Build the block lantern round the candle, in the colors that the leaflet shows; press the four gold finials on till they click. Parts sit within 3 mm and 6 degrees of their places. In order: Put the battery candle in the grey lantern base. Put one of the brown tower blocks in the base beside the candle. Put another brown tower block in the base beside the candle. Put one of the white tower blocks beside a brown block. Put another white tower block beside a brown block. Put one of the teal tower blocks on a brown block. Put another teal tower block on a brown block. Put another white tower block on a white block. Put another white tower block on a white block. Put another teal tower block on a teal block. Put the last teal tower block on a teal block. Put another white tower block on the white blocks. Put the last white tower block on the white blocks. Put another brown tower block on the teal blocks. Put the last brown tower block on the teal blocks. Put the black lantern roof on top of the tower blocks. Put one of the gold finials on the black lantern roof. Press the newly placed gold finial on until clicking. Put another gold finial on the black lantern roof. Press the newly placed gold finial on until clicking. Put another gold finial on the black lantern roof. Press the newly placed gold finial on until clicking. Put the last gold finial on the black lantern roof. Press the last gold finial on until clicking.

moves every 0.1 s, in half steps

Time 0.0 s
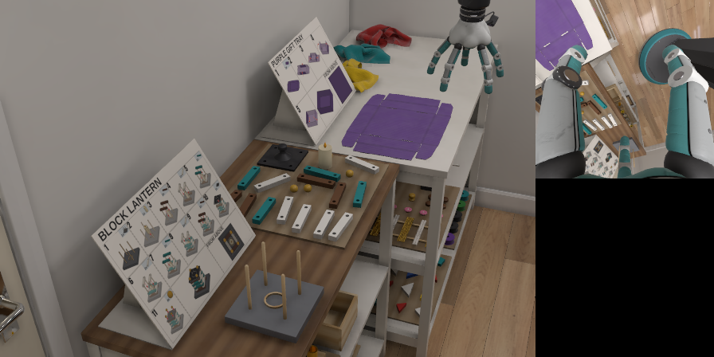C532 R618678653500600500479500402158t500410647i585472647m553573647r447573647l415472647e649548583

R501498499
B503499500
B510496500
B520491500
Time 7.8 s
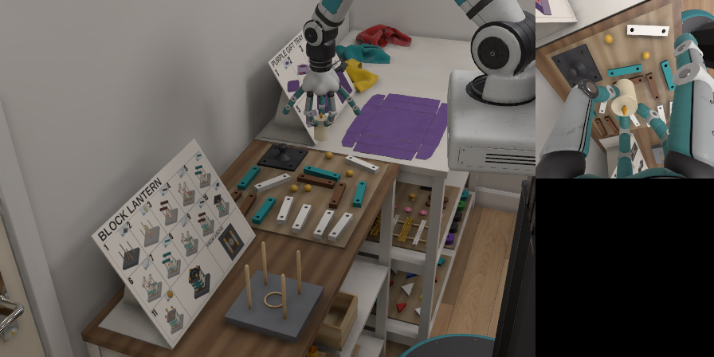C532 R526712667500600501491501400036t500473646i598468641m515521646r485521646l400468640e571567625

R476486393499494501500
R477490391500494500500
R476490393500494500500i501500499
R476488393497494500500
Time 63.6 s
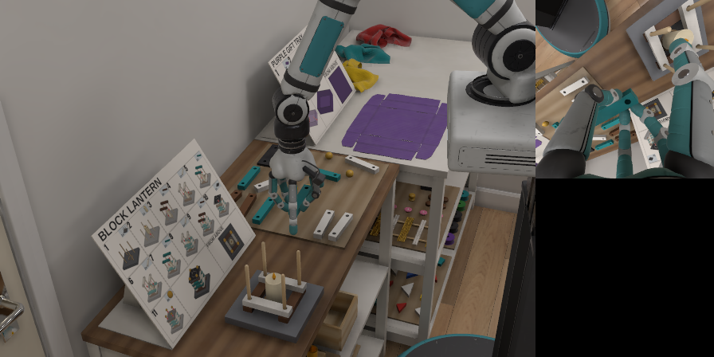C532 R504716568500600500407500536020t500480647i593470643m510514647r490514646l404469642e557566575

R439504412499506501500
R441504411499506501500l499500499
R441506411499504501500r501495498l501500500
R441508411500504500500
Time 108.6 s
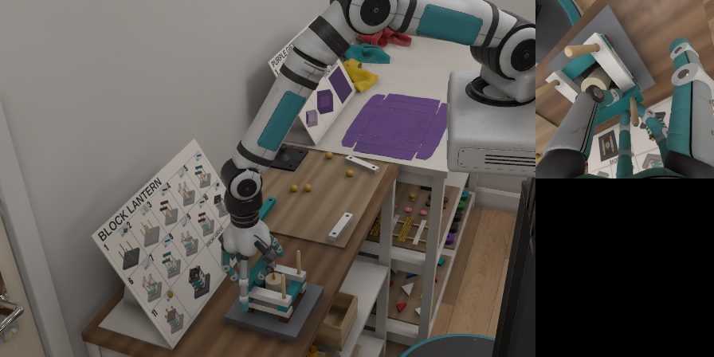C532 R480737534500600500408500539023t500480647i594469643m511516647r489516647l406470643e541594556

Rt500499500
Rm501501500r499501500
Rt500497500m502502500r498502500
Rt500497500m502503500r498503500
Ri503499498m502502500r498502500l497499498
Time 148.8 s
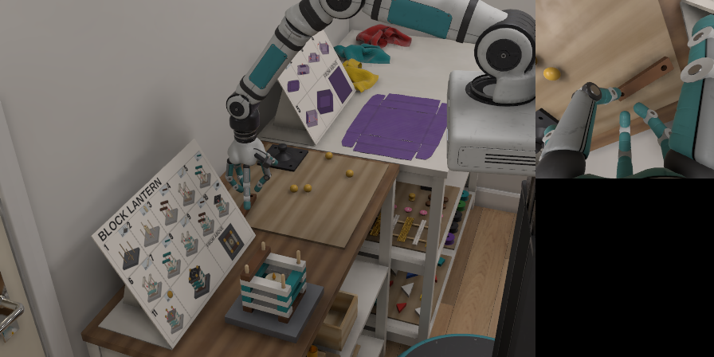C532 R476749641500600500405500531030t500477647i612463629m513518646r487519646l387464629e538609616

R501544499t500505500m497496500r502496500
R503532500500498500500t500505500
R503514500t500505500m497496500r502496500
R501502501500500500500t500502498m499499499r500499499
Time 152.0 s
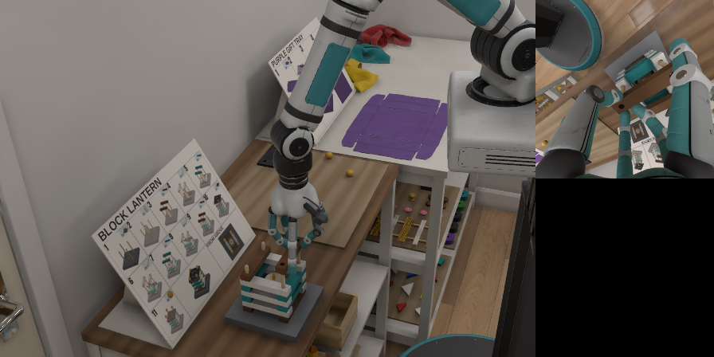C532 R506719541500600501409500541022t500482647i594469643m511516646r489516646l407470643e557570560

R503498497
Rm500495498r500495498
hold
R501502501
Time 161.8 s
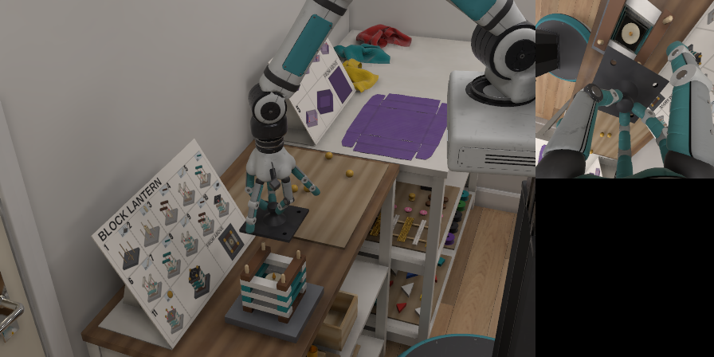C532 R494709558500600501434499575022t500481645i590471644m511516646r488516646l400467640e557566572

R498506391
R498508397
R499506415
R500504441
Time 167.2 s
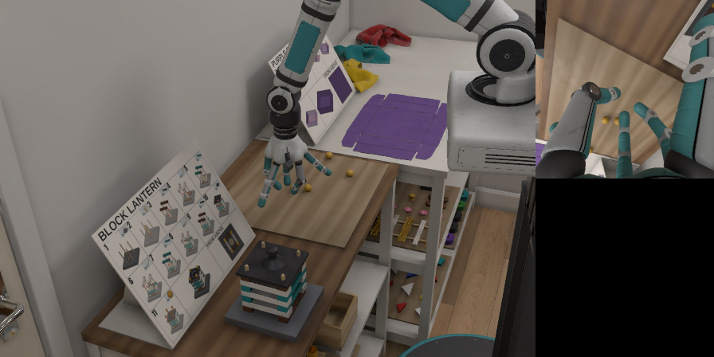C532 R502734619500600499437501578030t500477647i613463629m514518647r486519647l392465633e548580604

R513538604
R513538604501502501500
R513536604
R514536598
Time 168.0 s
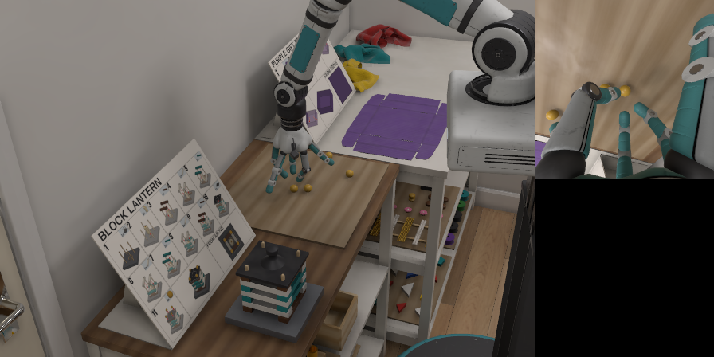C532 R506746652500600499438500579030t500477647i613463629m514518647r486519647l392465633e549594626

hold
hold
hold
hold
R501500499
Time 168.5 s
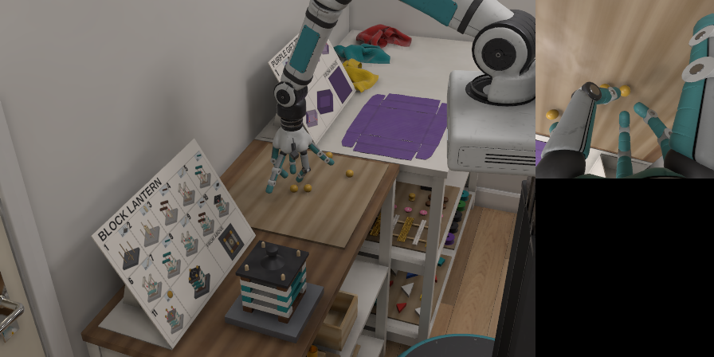C532 R506746652500600500438500579030t500477647i613463629m514518647r486519647l392465633e549594626

hold
R501498499
hold
R501498499
R501502499
R501518499
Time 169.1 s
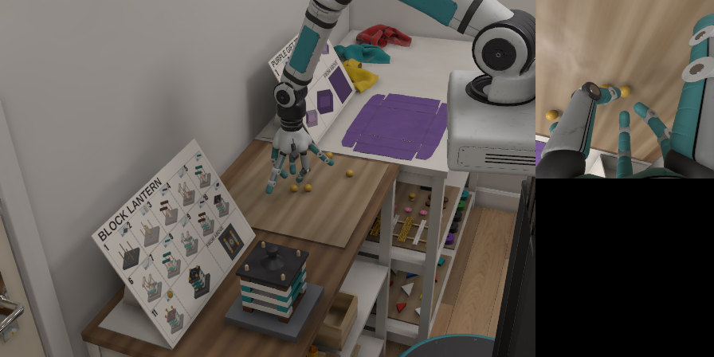C532 R506746651500600500438500579030t500477647i613463629m514518647r486519647l392465633e549595626

R503536500t500502500m498498500r501499500
R503546500t500505500m496495500r503496500
R503542500t500505500
R501524499t500505500m496495500r503496500
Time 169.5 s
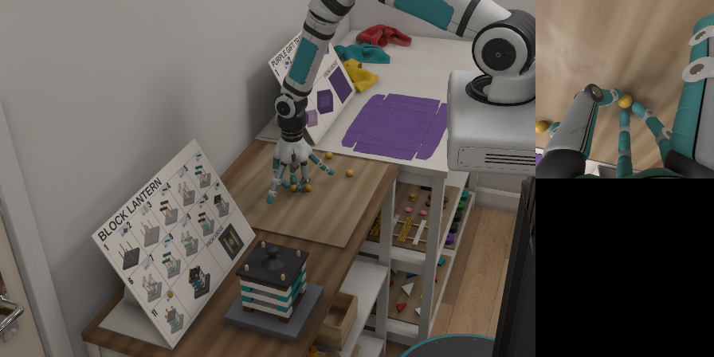C532 R506755651500600500438500579023t500481647i613463629m511515647r488516647l392465633e546602627

Rt500505500r503496500
Rt500502499i500500501m499498499r501499499
Rt500505497i496501503m497496497r503497497l497499498
R503500500t500505496i494502505m497495496r503496497l501500501
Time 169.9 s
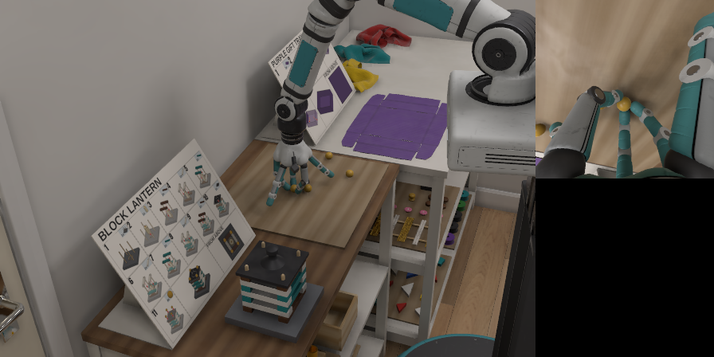C532 R506756651500600500438500579019t500482647i613463629m510513647r489515647l392465633e546603627

Rt500507497i492503507m496495497r504495498l503501503
Ri495502504l505501504
Rl505501504
Rt500506497i499500500l504501503
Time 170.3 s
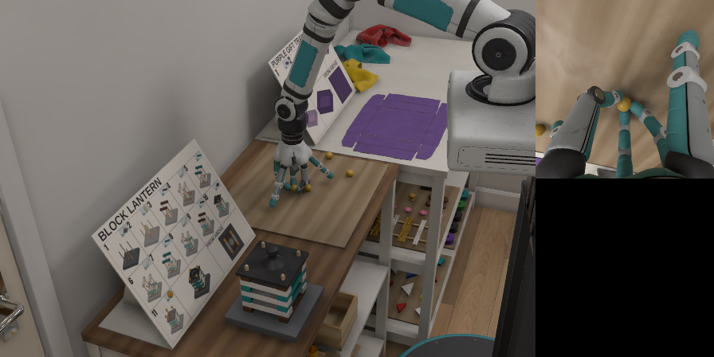C532 R506756651500600500438500579018t500483647i601467639m510513647r489514647l395466636e546603627

hold
hold
R501476499r503495497l502501501
R501452499
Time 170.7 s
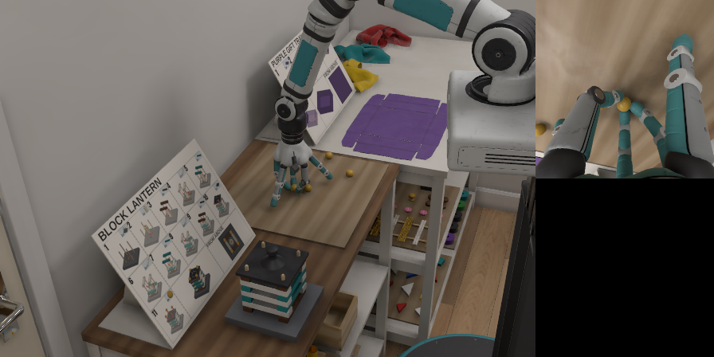C532 R506755651500600500438500579018t500483647i597468642m510513647r489514647l398467638e547601627

R501422499l503501502
R502404493l504501502
R495396477500498500500
R494402457500496500500
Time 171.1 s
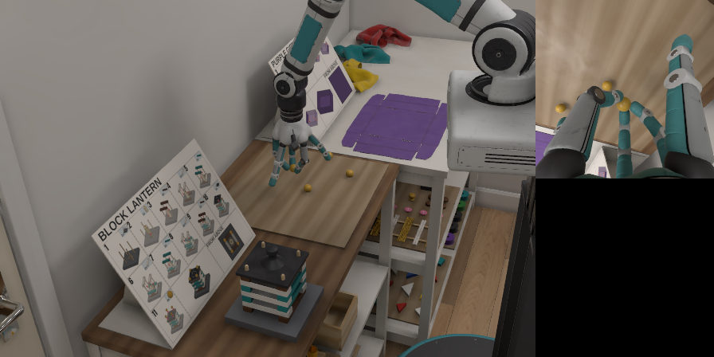C532 R506736649499600500438500578018t500483647i597468642m509513647r489514647l403468641e552586622

R491420433500492497500l504501502
R486440413499490499500
R484460401500488500500
R482474397500488500500
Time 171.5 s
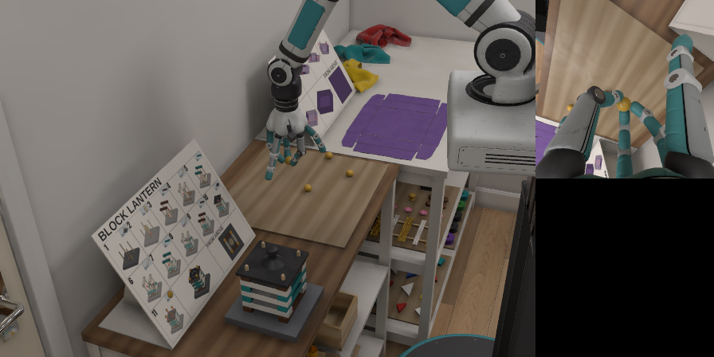C532 R503722632500600500432499574018t500483647i597468642m509513647r489514647l406469643e554574610

R483482394499488499500
R484482393499490499500
R484484393499490501500
R483486394499488501500
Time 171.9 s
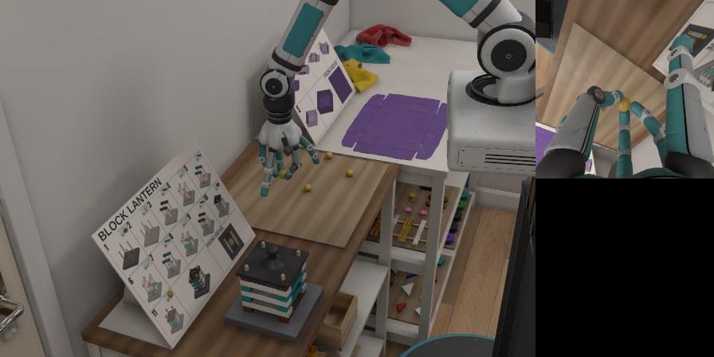C532 R499719609500600501427500568018t500483647i597468642m509513647r489514647l406469643e553571597

R483490394499488501500
R481492393499488501500
R483494394499490499500
R484498393499490499500
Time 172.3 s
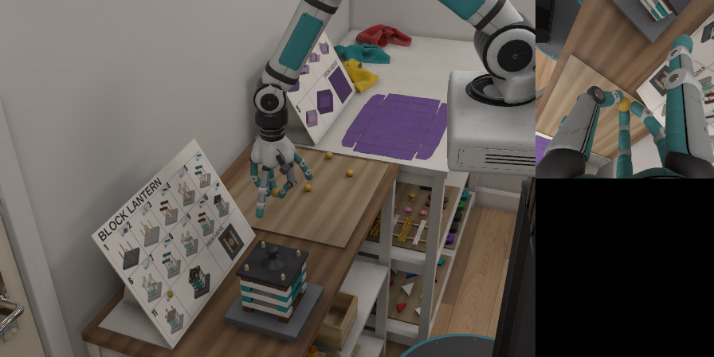C532 R494717586500600501421500562018t500483647i597468642m509513647r489514647l406469643e552570584

R483500394499488501500
R483502394499488501500
R484504396499490501500
R485508400499492501500
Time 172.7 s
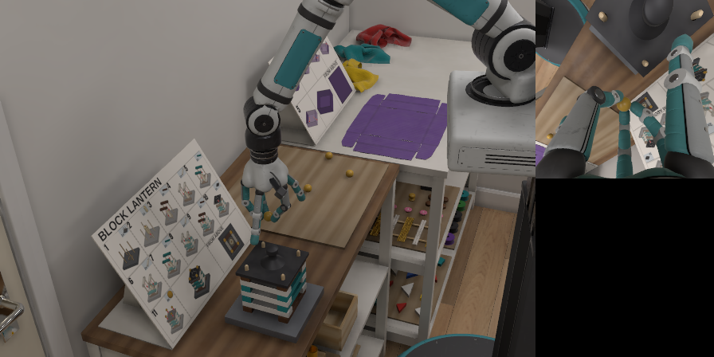C532 R490718563500600501416500555018t500483647i597468642m509513647r489514647l406469643e550573572

R488506419
R491504443499498499500
R497500473
hold
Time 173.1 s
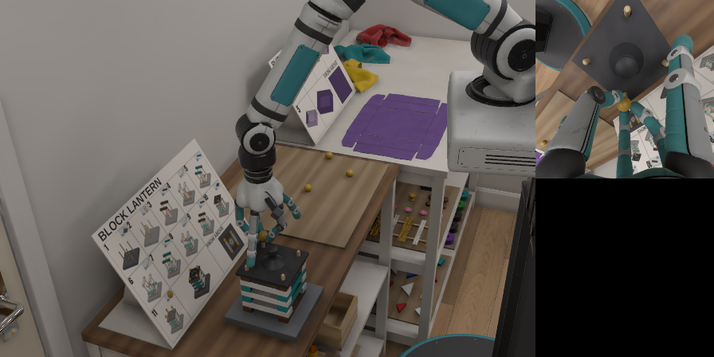C532 R488720549501600501415500553018t500483647i597468642m509513647r489514647l406469643e549577565

R501498501499500501500
hold
hold
R501506501
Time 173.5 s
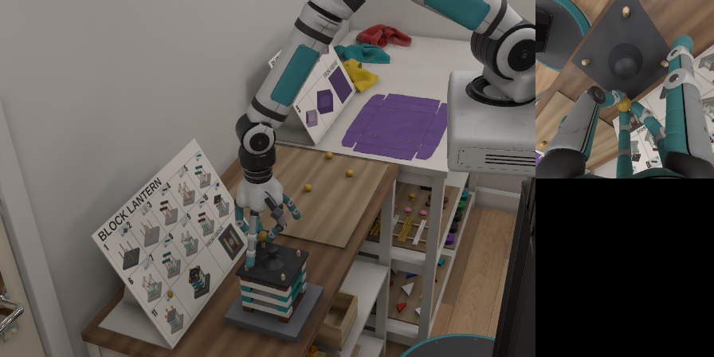C532 R488720549500600500415500553018t500483647i597468642m509513647r489514647l406469643e549577565

R501514501t500504498i504499497m498497499r503496498
R501516501t500502499i501500499m499499499r501499499
R501514501t500499500i501500500m500501500r500501500
Rr499501500
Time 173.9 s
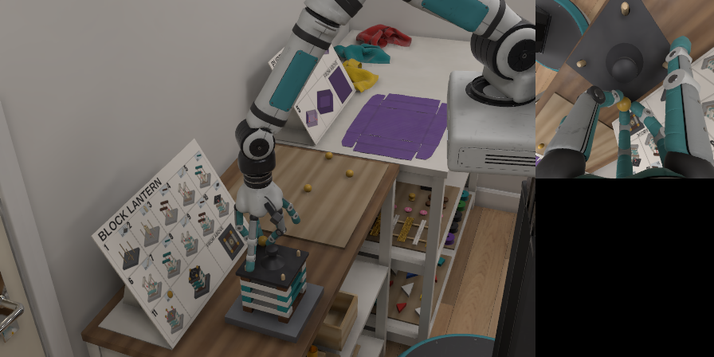C532 R487723549500600500415500553020t500482647i595469643m510514647r489515647l406469643e547579565

R504502502t500499500m501501500
Rt500499500r499501500
Rt500497500m502502500r499502500l499500499
R501498501t500498500
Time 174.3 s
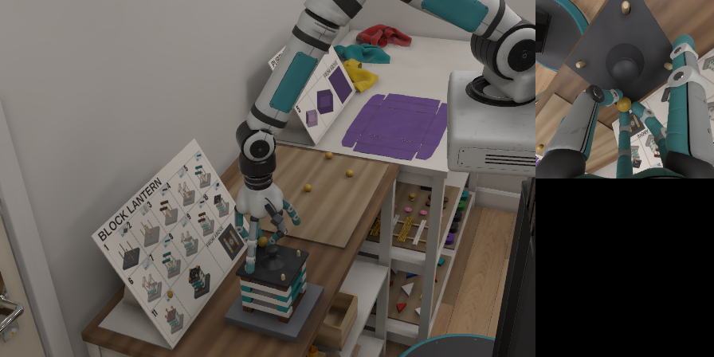C532 R488724549500600500415500553023t500480647i598468641m511515647r488516647l406469643e547579565

Ri503499498m502502500l495499498
R503490503i509497493r500500499l490497494
R503478503r500499500l489496492
R503472503t500505500i512496489m497496500r503496500l486495489
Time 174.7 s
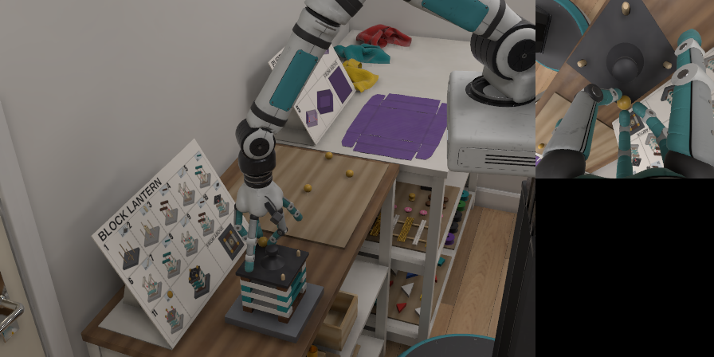C532 R488722549500600500415500553026t500479647i604466637m512517647r488517647l398467638e548578565

R503474503t500506499i509497492m496495499
R503482503t500506499m496495499r504496499
R501490501t500506499m496495499r504495499
Rt500505500m497496500l499500499
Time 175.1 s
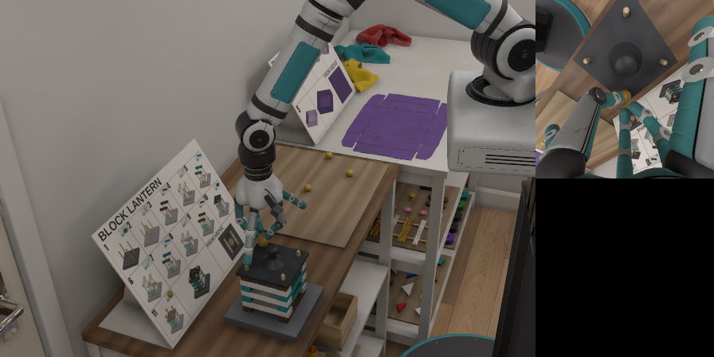C532 R488718550500600500415500553013t500486646i612464629m509512647r491513646l388463630e549576565

Rm497496500r503496500
R501498501t500504500m497496500r503496500
Rt500504500m497495500r503496500
R501500501t500505500m495494502r504496500
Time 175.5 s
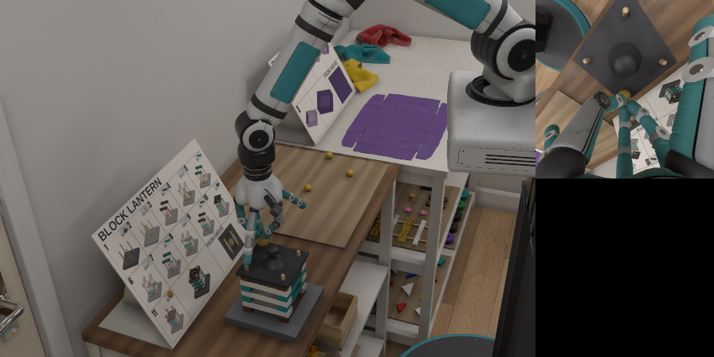C532 R488718550500600500415500553004t500491646i613463629m507508648r493508647l387463629e549576565

R503502503t500504500r505495502
R504506502t500502499m495495499r505495501
R504510502t500509495i497501503m490489493r507492493l503501503
R503514500t500511494i494502505m489488492r508491490l506502505
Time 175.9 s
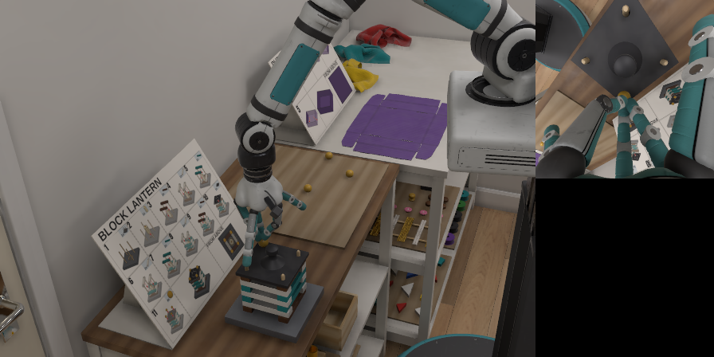C532 R487720550500600500415500553000t500494646i612464629m506505651r494505650l388463629e549577565

R504520502t500504498i494502505m493495496r505497494l506502505
R506526503t500506497i494502505m492493495r506495495l506502505
R506532503i495502504l505502504
R506538503i497501502l503501502
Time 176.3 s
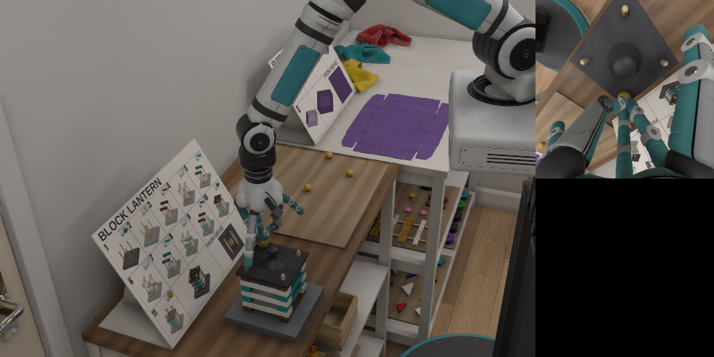C532 R487720549499600500415500553000t500495646i605466635m506505651r493507648l395466635e548577565

R506546503i499500501l501500501
R506550503
hold
hold
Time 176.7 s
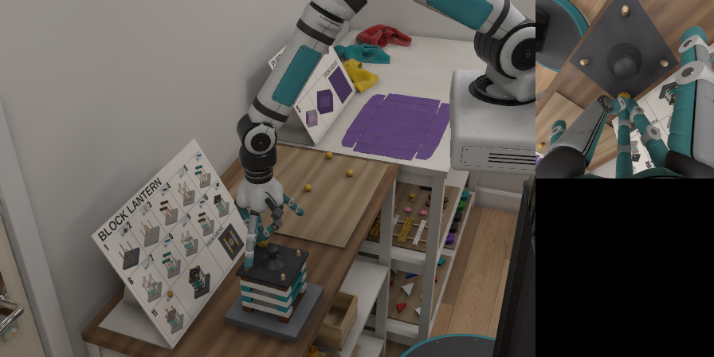C532 R488720549499600500415499553000t500496645i605466636m506506651r493507648l395466636e548578565

R506518503t500504498i501500499l499500499
R508490509
R514474533t500499499i503499498m496496497r503498496l497499497
R522466561500502500500t500489500i506498495m502506498r497506498l494498495
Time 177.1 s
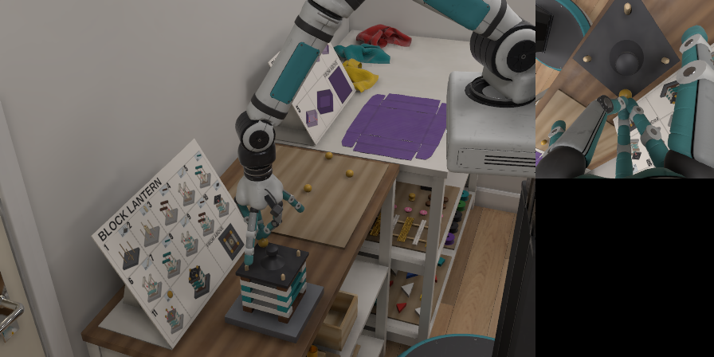C532 R488718552501600500415500553000t500495646i606466635m506505650r493506648l395466635e550575567

R528484588499506501500t500484500i507498494m507513497r493514500l493498494
R533508602500510500500t500484501m508514497r494512500
R532524606500512500500
R530528605500512500500i504499496
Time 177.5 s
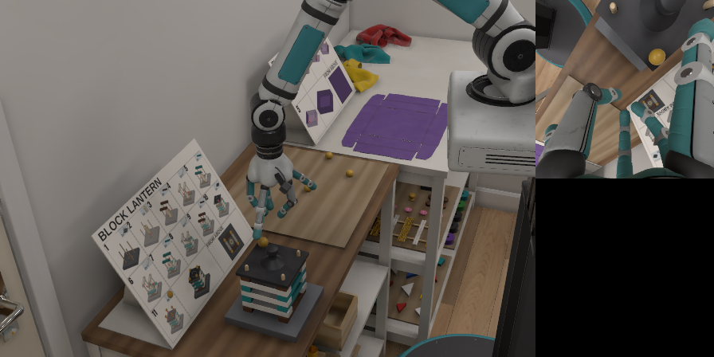C532 R494719572500600499419500558026t500478646i610464631m512516647r488517646l388464630e551571577

R532528606501512501500t500499500i503499497
R532528606503512500500
R530530605501512499500
R530534605500512500500
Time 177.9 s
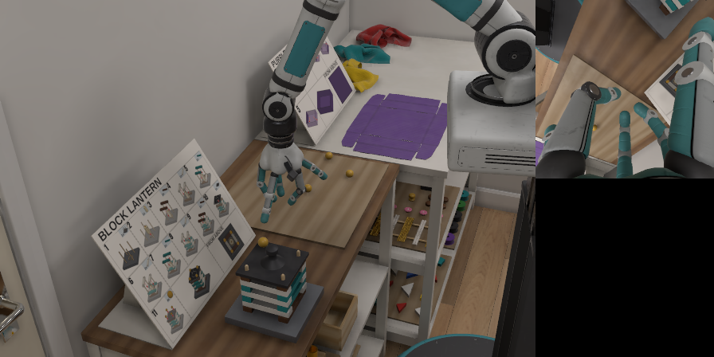C532 R500725594500600500424500565030t500477646i611464631m514519647r487518646l388464629e550573590

R532536604501512501500
R532534604501512501500
R530536602500512500500
R529536603500512500500
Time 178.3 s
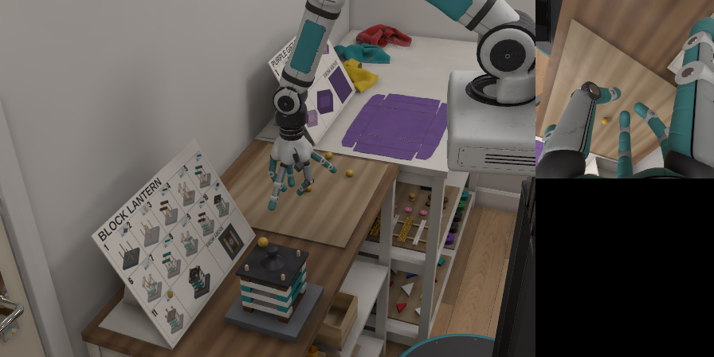C532 R506733616500600499430500572030t500477646i611464631m514519647r487519646l388464629e549578604

R530538602501512499500
R530538602503510500500
R530538602501510501500
R529534598501508501500
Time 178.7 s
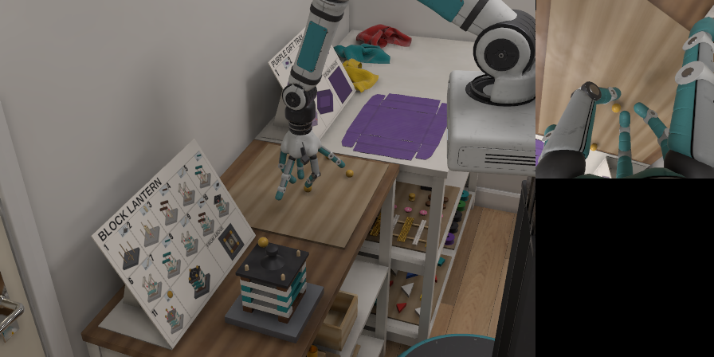C532 R513741638500600499436500577030t500477646i611464631m514519647r487519646l388464629e550586619

R523528579501506499500
R517520555
R510510529
R505502509501500501500
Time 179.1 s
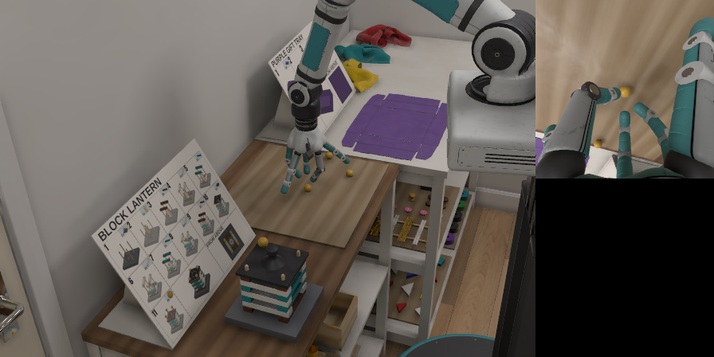C532 R516746651500600500438501579030t500477646i611464631m514519647r487519646l388464629e552591627

R501498499
hold
R501502499
R501520499
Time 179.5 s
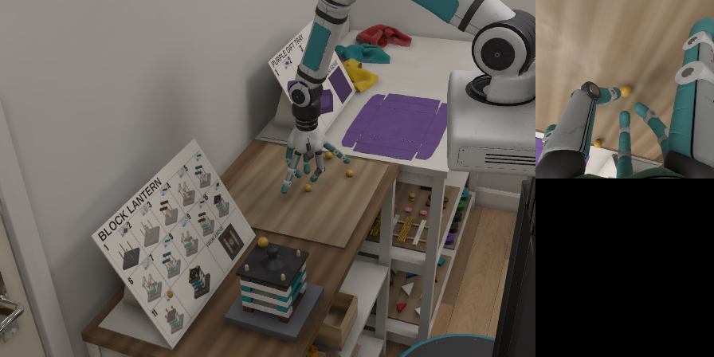C532 R516746651500600500438500579030t500477646i611464631m514519647r487519646l388464629e552591627

R501536499t500501500i501499498m498498500r501499500
R500544500t500504500m497495500r503496500
R500540500m497495500
R501526499t500504500i503499497m496495499r503496500
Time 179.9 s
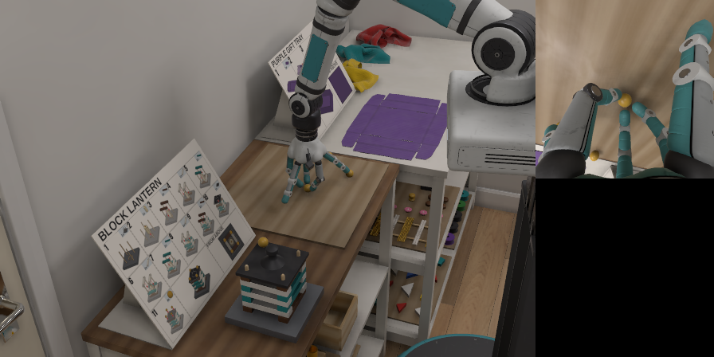C532 R516755651500600500438500579023t500480646i609464633m512515647r489516647l388464629e549598629

Rt500504500m497496499r503496500
Rt500504500
Rt500502499i503499497r501498499l501500501
R503494500t500505496i500501500m497496497r503496496l505502505
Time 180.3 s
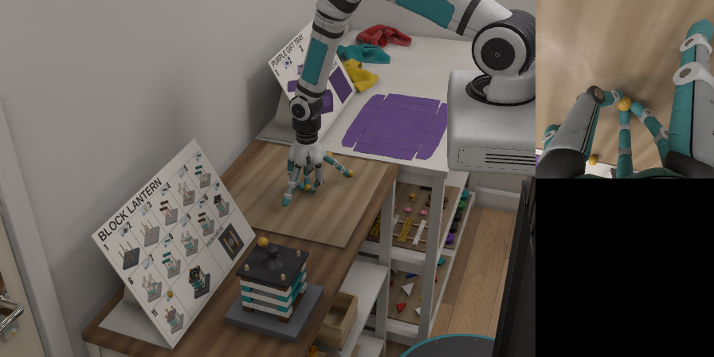C532 R516756651500600500439500579019t500482647i610464632m510514647r490514648l388464629e549599629

R503476500i497501503l506502505
R501452499t500507497i496502504m496495497r504495497l506502505
R500422497t500506498i496501503r503495498l506502505
R500402492l506502505
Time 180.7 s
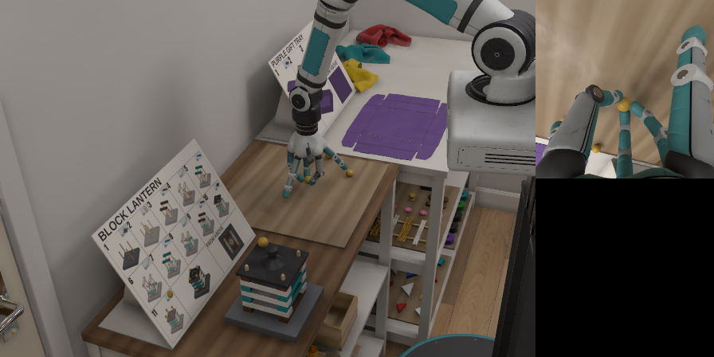C532 R516747651500600500439500579018t500482646i605466637m510513646r490514646l394466635e552591627

R500394476i498500501l506502504
R498400456
R496418433
R494438413i503499498m497495498l504501503
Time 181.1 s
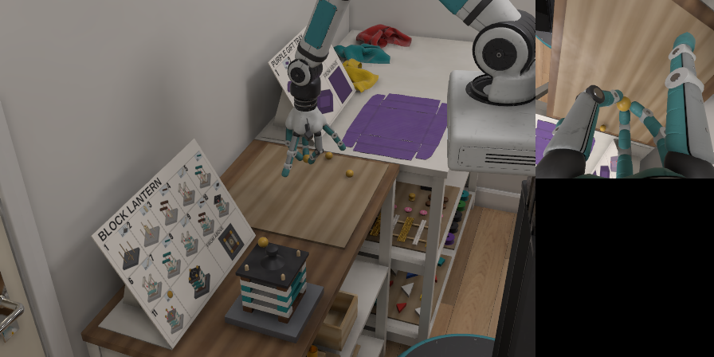C532 R515726642499600500439499579018t500482647i599468641m509513647r490514647l400468639e558574617

R495456399l506502503
R494468392
R493474391l502501501
R491476392l501500501
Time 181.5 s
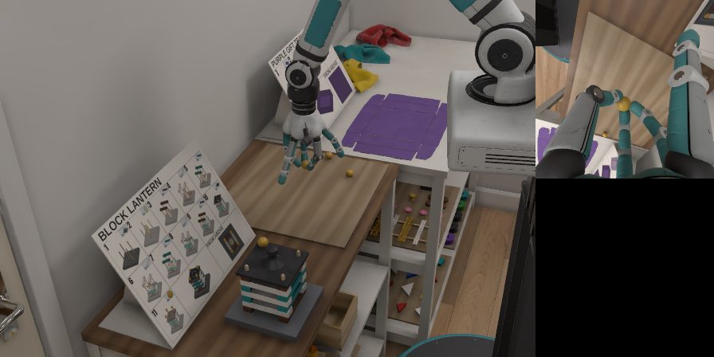C532 R513719620500600501439499579018t500482647i602467638m509513647r490514647l406470643e559566603

R493478393
R494478392
R495478391
R494480392
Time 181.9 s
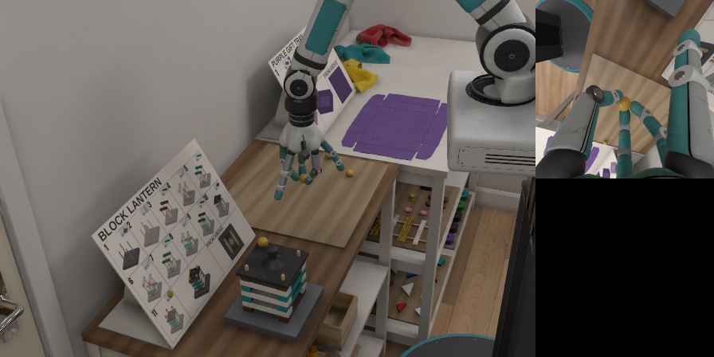C532 R511714596500600501439499579018t500482647i602467638m509513647r490514647l406469643e561562590

R494484392
R494486392
R491486392
R491488392
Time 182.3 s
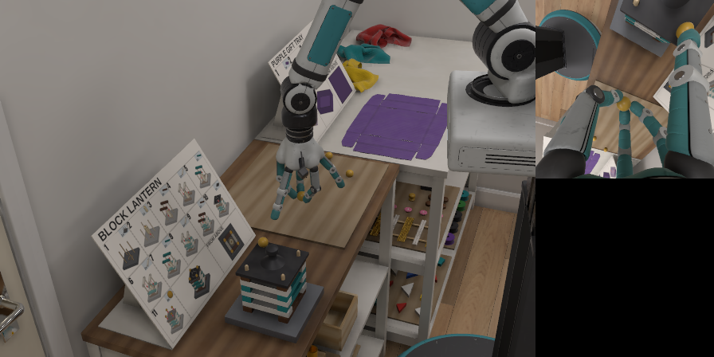C532 R510711572500600501439499579018t500482647i602467638m509513647r490514647l407470643e562561577

R494490392
R494496392
R494510398
R496528409
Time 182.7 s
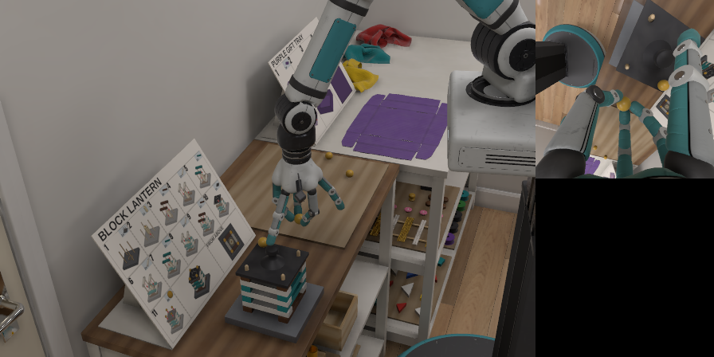C532 R508711549500600501439499579018t500482647i602467638m509513647r490514647l407470643e561563565

R499542442
R500546476
R502528496
hold
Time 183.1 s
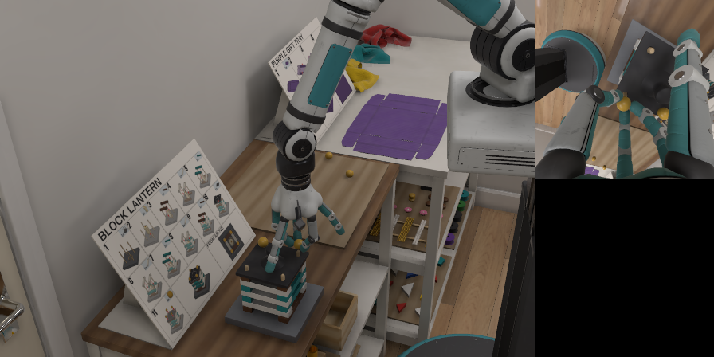C532 R507720541500600501439500579018t500482647i602467638m509513647r490514647l407470643e557570560

R501498501
hold
hold
R500506503
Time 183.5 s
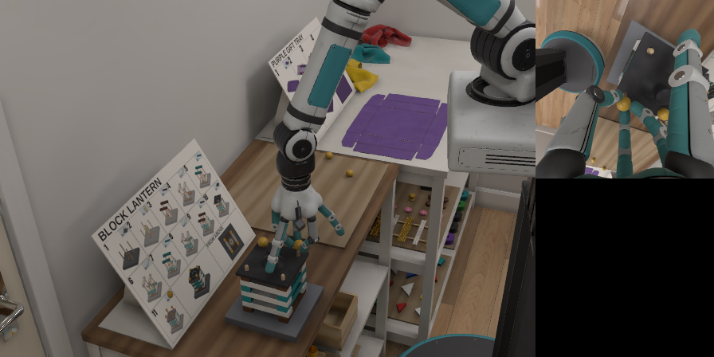C532 R507720541500600500439500579018t500482647i602467638m509513647r490514647l407470643e557570560

R500514503t500505498m498497498r502496498
R503516503t500502499m499499499r501499499
R503514503t500499500m500501500r500501500
R501508501
